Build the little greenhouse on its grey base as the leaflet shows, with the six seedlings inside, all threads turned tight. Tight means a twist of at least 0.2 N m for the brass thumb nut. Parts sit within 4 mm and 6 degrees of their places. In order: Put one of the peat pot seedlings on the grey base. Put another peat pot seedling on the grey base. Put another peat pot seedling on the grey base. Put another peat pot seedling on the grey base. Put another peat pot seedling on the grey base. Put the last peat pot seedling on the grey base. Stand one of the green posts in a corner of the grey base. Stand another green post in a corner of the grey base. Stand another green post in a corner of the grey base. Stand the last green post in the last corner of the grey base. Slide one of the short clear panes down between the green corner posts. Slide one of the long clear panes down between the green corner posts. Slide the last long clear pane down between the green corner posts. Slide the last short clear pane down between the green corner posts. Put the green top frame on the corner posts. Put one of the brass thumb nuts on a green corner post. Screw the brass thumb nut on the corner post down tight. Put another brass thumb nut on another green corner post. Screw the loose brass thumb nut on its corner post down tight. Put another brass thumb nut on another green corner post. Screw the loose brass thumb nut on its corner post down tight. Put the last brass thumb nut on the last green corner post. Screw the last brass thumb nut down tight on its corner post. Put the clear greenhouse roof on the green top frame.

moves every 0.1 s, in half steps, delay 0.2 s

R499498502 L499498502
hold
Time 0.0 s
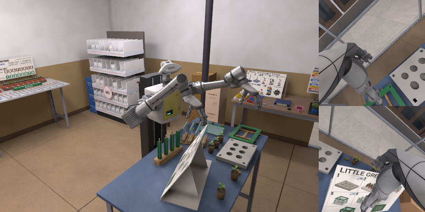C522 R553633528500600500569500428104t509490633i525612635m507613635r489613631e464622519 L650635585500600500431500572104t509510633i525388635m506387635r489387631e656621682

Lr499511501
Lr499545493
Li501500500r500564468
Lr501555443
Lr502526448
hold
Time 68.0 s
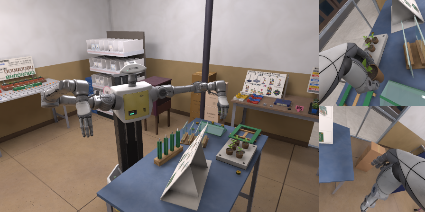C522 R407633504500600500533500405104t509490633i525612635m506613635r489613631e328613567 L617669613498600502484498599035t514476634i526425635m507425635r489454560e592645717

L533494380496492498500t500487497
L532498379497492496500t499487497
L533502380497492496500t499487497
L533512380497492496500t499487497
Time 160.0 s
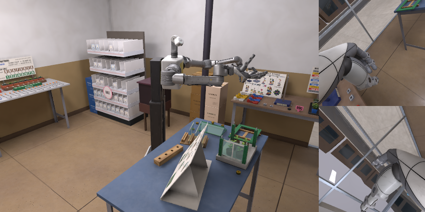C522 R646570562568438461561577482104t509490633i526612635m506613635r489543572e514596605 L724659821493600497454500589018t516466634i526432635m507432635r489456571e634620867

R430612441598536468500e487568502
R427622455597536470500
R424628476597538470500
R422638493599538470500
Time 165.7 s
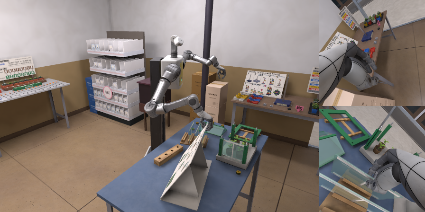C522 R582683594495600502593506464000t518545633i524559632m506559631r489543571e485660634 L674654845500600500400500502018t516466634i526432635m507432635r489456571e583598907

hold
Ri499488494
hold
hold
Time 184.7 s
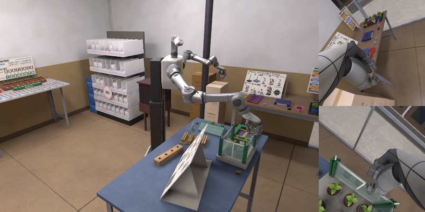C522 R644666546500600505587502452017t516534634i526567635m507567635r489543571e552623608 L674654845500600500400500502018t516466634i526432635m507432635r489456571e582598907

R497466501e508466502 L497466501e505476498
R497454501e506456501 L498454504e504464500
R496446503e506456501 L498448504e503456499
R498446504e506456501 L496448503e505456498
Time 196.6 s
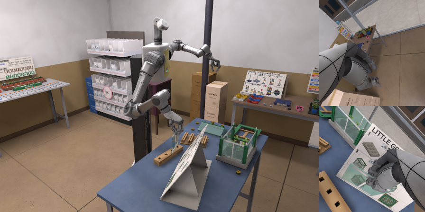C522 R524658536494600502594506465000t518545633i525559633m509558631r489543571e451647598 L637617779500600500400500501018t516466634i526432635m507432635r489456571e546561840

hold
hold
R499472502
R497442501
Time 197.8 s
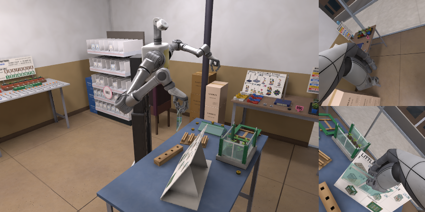C522 R535619540494600501597506476000t518545633i525559633m509558631r489543571e446618564 L637617779500600500400500501018t516466634i526432635m507432635r489456571e546561840

R615462544501464498500
R618472546501464498500
R618484546502462496500
R620492547502462496500e608468462
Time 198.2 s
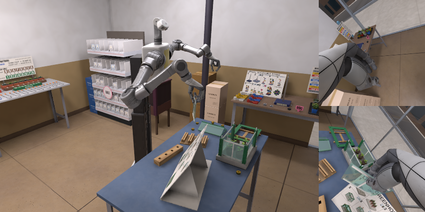C522 R562610550492600499600508505000t518545633i525559633m509558631r489543571e463604548 L637617779500600500400500501018t516466634i526432635m507432635r489456571e546561840

R621498545502462496500e616480473
R621502545500462496500e624486483
R621506545500462496500e627494494
R623508546500462496500e631504508
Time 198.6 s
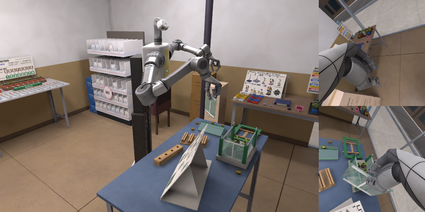C522 R589611559493600498594508533000t518545633i525559633m509558631r489543571e488597541 L637617779500600500400500501018t516466634i526432635m507432635r489456571e546561840

R620510547502462496500
R620514547502462496500
R620520547500464496500
R618526546500464496500
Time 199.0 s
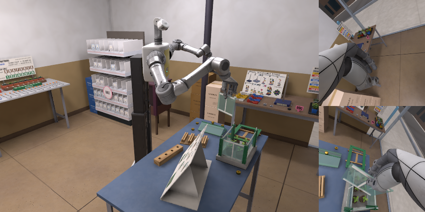C522 R612613568493600497583507556000t518545633i525559633m509558631r489543571e517597544 L637617779500600500400500501018t516466634i526432635m507432635r489456571e546561840

R615538544500464496500
R607550542500466496500
R583562535499474497500
R559568524499480497500
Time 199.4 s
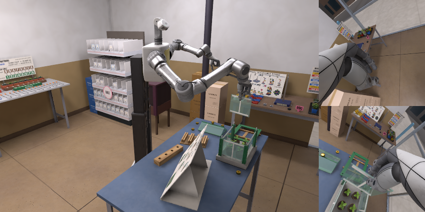C522 R637622577495600496565506575000t518545633i525559633m509558631r489543571e543598556 L637617779500600500400500501018t516466634i526432635m507432635r489456571e545561840

R532564512
R511552506497496496500
R498530499
R496510498
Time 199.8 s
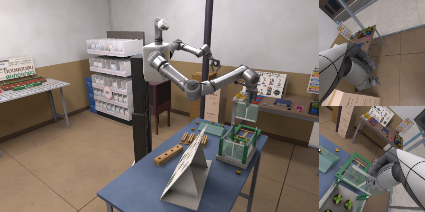C522 R646635580496600495558506581000t518545633i525559633m509558631r489543571e551601563 L638617779500600500400500501018t516466634i526432635m507432635r489456571e545560840

R498500499501500498500
hold
R499500502
R498514499503500499500
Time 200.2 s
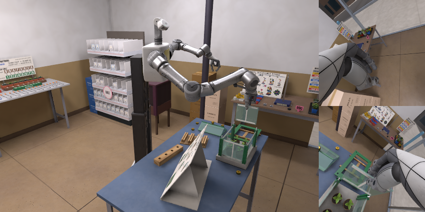C522 R646637580497600495558506581000t518545633i525559633m509558631r489543571e550602563 L637617779500600500400500501018t516466634i526432635m507432635r489456571e545561840

R497528496505498498500
R497534496
R497536496
R496536498501500498500
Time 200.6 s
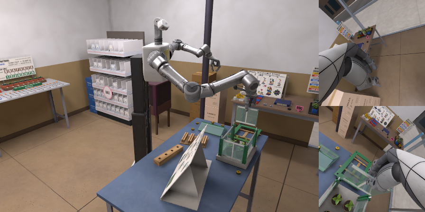C522 R646642580497600498557503582000t518545633i525559633m509558631r489543571e550604564 L637617779500600500400500501018t516466634i526432635m507432635r489456571e545561840

R496530500
R497516501
hold
hold
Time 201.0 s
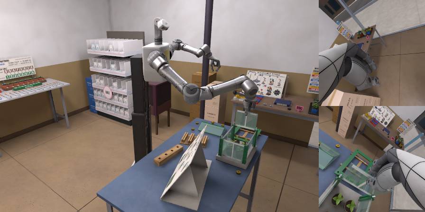C522 R646648580498600498557503582000t518545633i525559633m509558631r489543571e549607565 L637617779500600500400500501018t516466634i526432635m507432635r489456571e545560840

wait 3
R496498498
hold
R496498500
R496498500
hold
R496502498
R496522498
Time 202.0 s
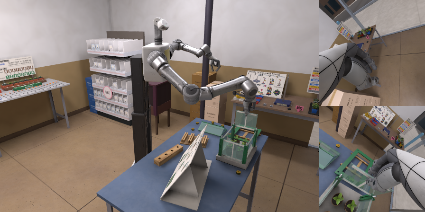C522 R646649580498600498557503582000t518545633i525559633m509558631r489543571e549607565 L637617779500600500400500501018t516466634i526432635m507432635r489456571e545561840

R498548499
R498564499
R498568499500502500500
R497570501
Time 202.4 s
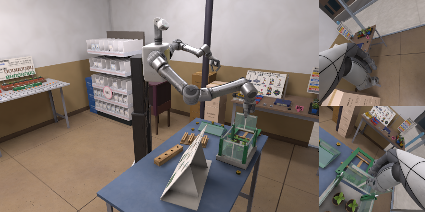C522 R646658579498600498557503582000t518545633i525559633m509558631r489543571e549610567 L637617779500600500400500501018t516466634i526432635m507432635r489456571e545561840

R496570500
R496564500
R496552498
R498528499
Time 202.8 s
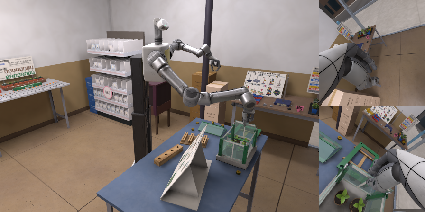C522 R646672580497600499558503582000t518545633i525559633m509558631r489543571e550615572 L637617779500600500400500501018t516466634i526432635m507432635r489456571e545561840

hold
hold
hold
R497498501t503514495i499494498m498494497
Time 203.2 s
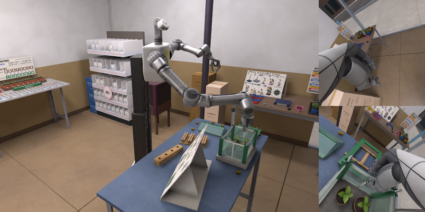C522 R646677579497600498558503582000t518545633i525559633m509558631r489543571e550616573 L637617779500600500400500501018t516466634i526432635m507432635r489456571e545560840

Rt500499500i500499500m500499500
Ri500501500m500501500
hold
Rt500500499i500501500m500501500
R496494498i500501500m500501500
R496470498t500497500i500504500m501504500
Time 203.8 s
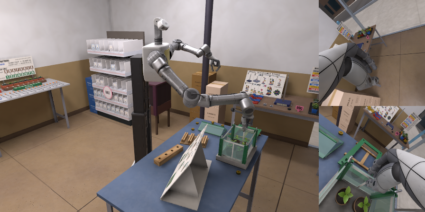C522 R646677580497600498558503582001t517543633i525560634m509560631r489543571e550616573 L637617779500600500400500501018t516466634i526432635m507432635r489456571e545561840

R498444499t499497500m501504500
R498434499t499496500
R497442501t499495501i500503501m500503502
R496464498t499495501m498502502
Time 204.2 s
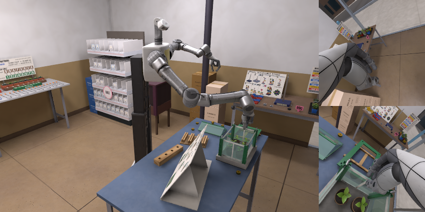C522 R646670579498600498558503582007t517540633i526564634m510564632r489543571e549614570 L637617779500600500400500501018t516466634i526432635m507432635r489456571e545560840

Rt499496501i500502501m498502503
Ri500502501m498502502
hold
Rt500499500m499501500
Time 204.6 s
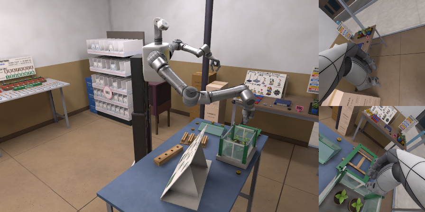C522 R646663579498600498558503582016t516535634i526567635m508567635r489543571e549612569 L637617779500600500400500501018t516466634i526432635m507432635r489456571e545561840

Rt499494501i500507502m499503501r500500501
Rt497482503i501521504m500514503r500498514
Rt494467502i500535502m500530503r499508539
Rt494463498i499536497m500535500r498548557
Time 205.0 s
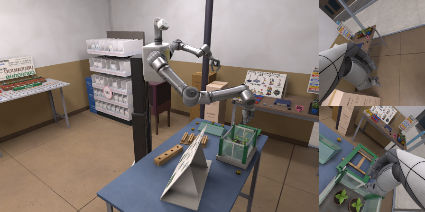C522 R646663579498600498558503582038t514524636i526581639m507575637r489541579e549612569 L637617779500600500400500501018t516466634i526432635m507432635r489456571e545561840

R497498501t496472496i498524496m499526499r498567545
Ri499511497m499518497r501560520
Rr501530501
Rr501511498
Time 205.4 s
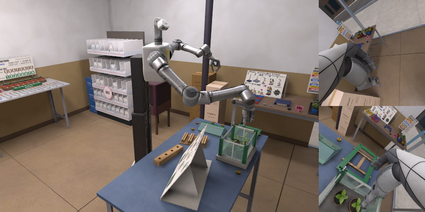C522 R646664580497600498558503582100t509492634i525609636m507607637r488602633e549612569 L637617779500600500400500501018t516466634i526432635m507432635r489456571e545561840

R497494501t500501500i501500500m500499499r500499499
R497476505500504500500t501505501i500496500m500494500r500494500
R498458512500512500500t501508501i500492500m500491500r500490500
R500460527501524498500t502510500i500491499m500490500r500490500
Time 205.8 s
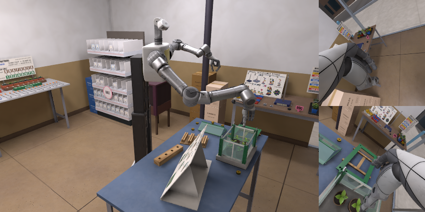C522 R646662580497600498559503581102t509492633i525610636m506610635r489609631e549612569 L637617779500600500400500501018t516466634i526432635m507432635r489456571e545561840

R502472539501536498500t502510500i500494499m500489500r500489500
R503488551503548499500t502510500i500495499m500489500r500489500
R502500560503554499500t502510500i500493500m500489500r500489500
R503510563501554498500t502511500i500490500m500489500r500489500
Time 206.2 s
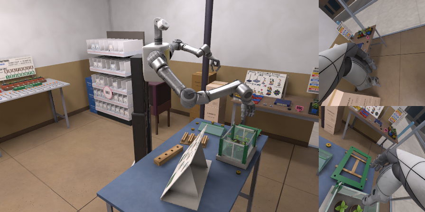C522 R647656590497600500581502559075t511505634i525599635m506595635r489593631e544616568 L637617779500600500400500501018t516466634i526432635m507432635r489456571e545560840

R505518564499554497500t502511500i500489500m500489500r500490500
R503524563498556499500t502510500i500489500m500495500r500495500
R503526563498556499500t500503500i500490500m500495500r500496500
R502530564499554497500t500502500i500495500m500497500
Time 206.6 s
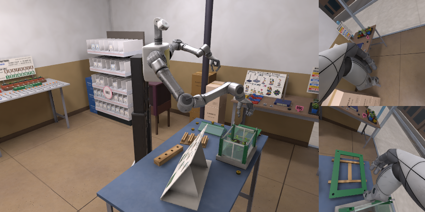C522 R649660603498600501598502521050t513518634i525586635m506584635r489583631e542628577 L637617779500600500400500501018t516466634i526432635m507432635r489456571e545561840

R503534563499554497500t500499500i500499500m500499500
R503540563498556499500t501509499i500496500m500498500
R503548563497556501500t500501500i500498500m500499500
R502560564497554501500t500502500m500499500
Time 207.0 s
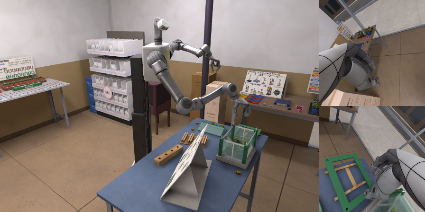C522 R650667617499600502598501479043t514522634i525581635m506581635r489581631e543638594 L637617779500600500400500501018t516466634i526432635m507432635r489456571e545561840

R503574563498552499500i500501500e518520586
R502588553498546499500e521502551
R500596538497536501500e523494534
R501580521498522499500e514498530
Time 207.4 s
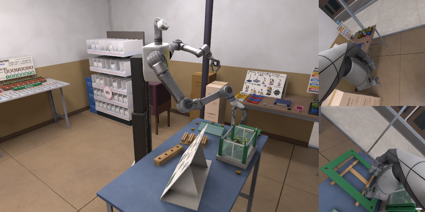C522 R651684630500600501584501445043t514521634i525581635m506580635r489581631e546643610 L637617779500600500400500501018t516466634i526432635m507432635r489456571e545561840

R498556508e504502522
R496528503e502500513
R496508500500500500500e503500504
hold
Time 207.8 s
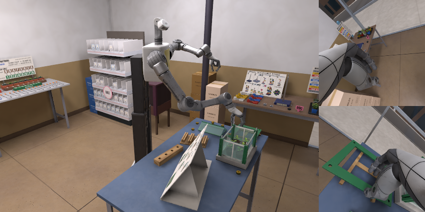C522 R652695632500600500580500440043t514521634i525581635m506580635r489581631e547643615 L637617779500600500400500501018t516466634i526432635m507432635r489456571e545561840

hold
hold
hold
R497498496
R499498497
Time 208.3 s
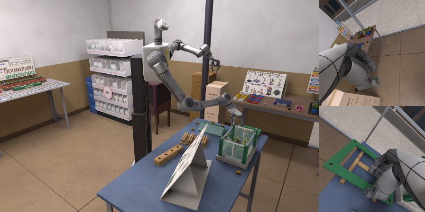C522 R651695632500600500580500440043t514521634i525581635m506580635r489581631e548643615 L637617779500600500400500501018t516466634i526432635m507432635r489456571e545561840

hold
hold
hold
R496524498
R496550498
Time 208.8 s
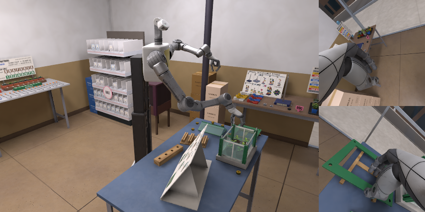C522 R652695632500600501580500440043t514521634i525581635m506580635r489581631e548643615 L637617779500600500400500501018t516466634i526432635m507432635r489456571e545561840

R496558498498502499500
R498550499
R496530498
R496508498
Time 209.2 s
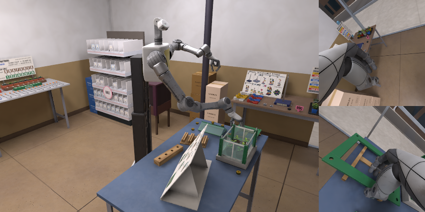C522 R652707631500600500579500439043t514521634i525581635m506580635r489581631e548643618 L637617779500600500400500501018t516466634i526432635m507432635r489456571e545561840

hold
hold
Rt500503500i500496500m500497500r500497500
Rt501504500i500495500m500495500r500495500
Rt501504500i500495500r500495500
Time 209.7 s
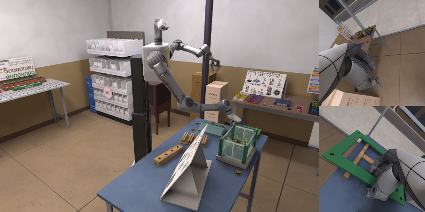C522 R652708631500600500579500439042t514521634i525580635m506580635r489581631e548644619 L637617779500600500400500501018t516466634i526432635m507432635r489456571e545561840

Rt501504500i500495500m500495500r500495500
Ri500495500m500495500r500495500
Rt500503500i500495500r500495500
Rt501503500i500495500m500495500r500495500
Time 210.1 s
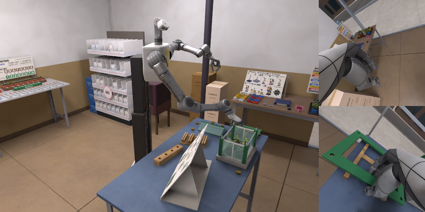C522 R652708632500600500579500439030t515527634i525572635m506573635r489573631e548644619 L637617779500600500400500501018t516466634i526432635m507432635r489456571e545561840

Rt501503500i500495500m500495500r500495500
Rt501504500i500497500m500495500r500495500
Rt500506499i499496499m500499499r500495500
Rt502520495i499490497m500497498r500497499
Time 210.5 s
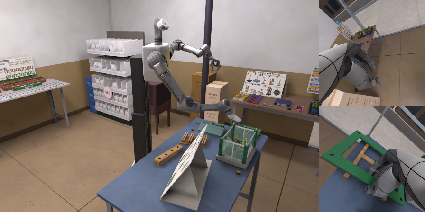C522 R652708631500600500579500439025t515527634i525569636m506569636r489568632e548644619 L637617779500600500400500501018t516466634i526432635m507432635r489456571e545561840

Rt503532489i498484494m500493497r500495498
Rt504535486i498482493m500491496r500494498
Rt504535486i497480492m500489496r500494498
Rt504535486
Rt504534486
Rt504535486
R498484499t504535486
R498458499t503535486
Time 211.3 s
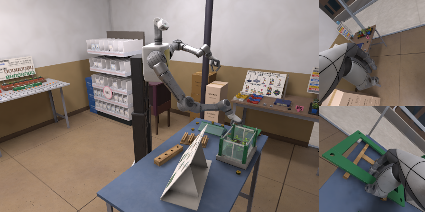C522 R652708632500600500579500439022t515530634i524568635m507568635r489568631e548644619 L637617779500600500400500501018t516466634i526432635m507432635r489456571e545561840

R498424499t503534486e506492480
R497392496t503534486e510486472
R495376493t503534486e517478464
R490368484t503534486e518476462
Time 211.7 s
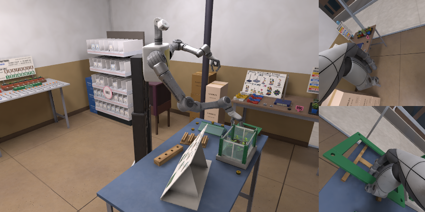C522 R652696631500600500579500439022t515530634i524568635m507568635r489568632e548643614 L637617779500600500400500501018t516466634i526432635m507432635r489456571e545561840

R482372470t503534486e511480461
R471380451500498500500t503534487e504484454
R460396430t503534487e489486443
R447416411t503534487e473490434
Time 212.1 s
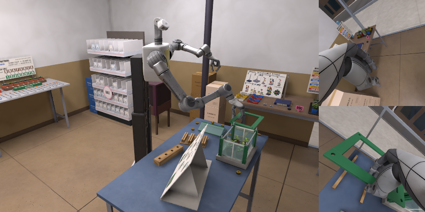C522 R649669627501600500579499439022t515530634i524568635m507569635r489568632e549639605 L637617779500600499400500501018t516466634i526432635m507432635r489456571e545561840

R439438396497498501500t503534486e458494429
R436458390t503534487e447496425
R433474386498500499500t503534487e433496425
R432486383498500499500t503534487e424496426
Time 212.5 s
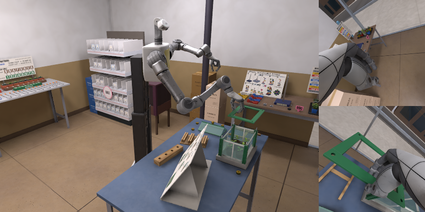C522 R636653604501600499580499441022t515530634i524568635m507569635r489568632e539638589 L637617779500600499400500501018t516466634i526432635m507432635r489456571e545561840

R432496383498498499500t502534487e418494432
R431504385498498499500t502534487e413492438
R438518398t502534487e417494452
R451534420498500499500t502534487e429498467
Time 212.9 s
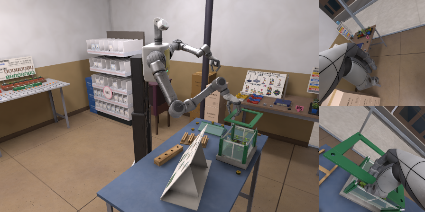C522 R623652583502600499581498441022t515530634i524568635m507569635r489568632e521637574 L637617779500600499400500501018t516466634i526432635m507432635r489456571e545561840

R469544448t502534487
R484548474t502534487
R495536493t502534487
R497516501t502534487
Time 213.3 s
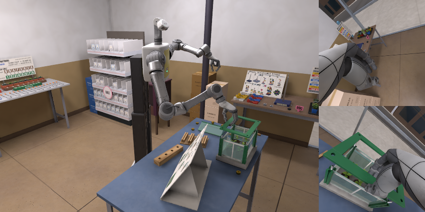C522 R615661567502600499581498442022t515530634i524568635m507568635r489568632e509638570 L637617779500600500400500501018t516466634i526432635m507432635r489456571e545561840

Rt502534487i499480493
R496498498499500497500t502534487
Rt502534487
Rt502534487m499489496
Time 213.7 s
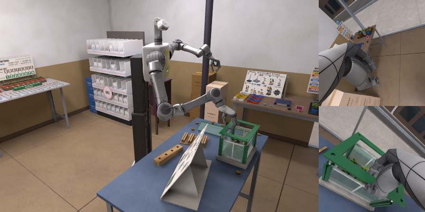C522 R614664567502600498581497442022t515530634i525568636m507569635r489569632e508638571 L637617779500600500400500501018t516466634i526432635m507432635r489456571e545561840

R497498501499498497500t502534487
R497502501498496495500t502534487
R496504500498496495500t502534487
Rt502534487
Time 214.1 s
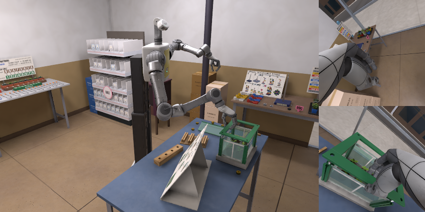C522 R614664567504600498582495443022t515530634i526568636m506569635r489569632e506639571 L637617779500600500400500501018t516466634i526432635m507432635r489456571e545561840

Rt502534487
Rt502534487
Rt502534487
R498500499t502534487
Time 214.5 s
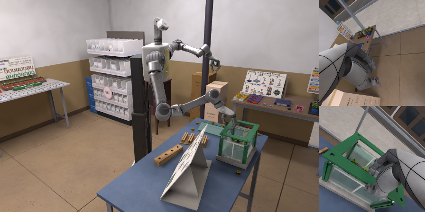C522 R614665567505600498582495443022t515530634i526568636m506569636r489569632e506639571 L637617779500600500400500501018t516466634i526432635m507432635r489456571e545561840

R498508499t502534487
R498512499499500497500t502534487
R497514501t502534487
R497514501t502534487
R496514498t502534487
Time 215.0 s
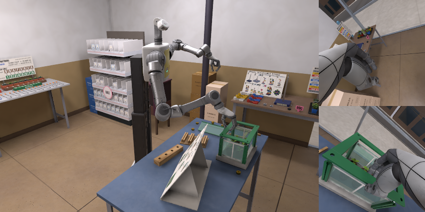C522 R614667567506600497582494444022t515530634i526568636m506569636r489569632e505640572 L637617779500600500400500501018t516466634i526432635m507432635r489456571e545561840

R496514498t502534487
R497514501t502534487
R497510501t502534487
Rt502534487r500493497
